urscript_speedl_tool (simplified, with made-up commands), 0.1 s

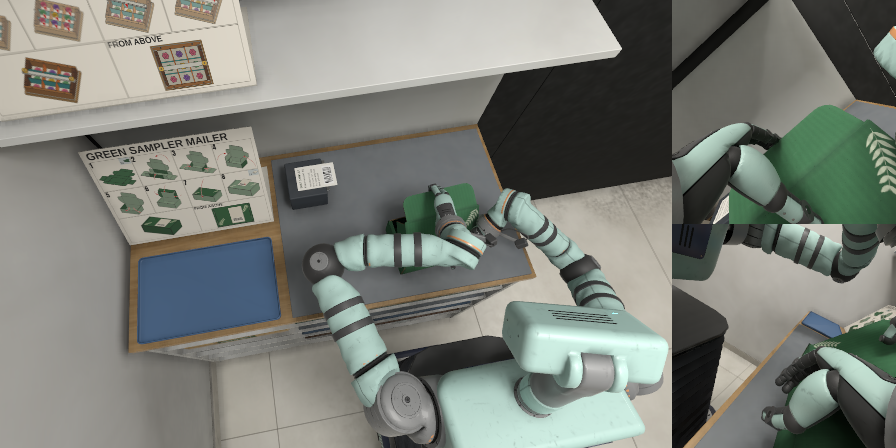R 331 991 293, -2 92 -40, -98 -10 -19, 28, tips 13 19 104, 17 60 106, 4 59 106. L 257 870 399, 7 94 34, 22 32 -92, 81, tips 13 10 103, 18 -93 103, 3 -89 106. Base. Camera 1060, 0 93 38, 100 0 0

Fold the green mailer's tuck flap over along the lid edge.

right: speedl(in_tool([0.000, 0.000, 0.000, 0.00, 0.00, 0.00]), a=5)
right: rq_move(167)
right: set_thumb([0.000, 0.000, 0.000])
right: set_index([0.000, 0.000, 0.000])
right: set_middle([0.000, 0.000, 0.000])
left: speedl(in_tool([0.003, -0.003, 0.045, -0.37, -0.04, -0.05]), a=5)
left: rq_move(2)
left: set_thumb([0.000, 0.000, 0.000])
left: set_index([0.000, 0.000, 0.000])
left: set_middle([0.000, 0.000, 0.000])
set_base([0.000, 0.000, 0.00])
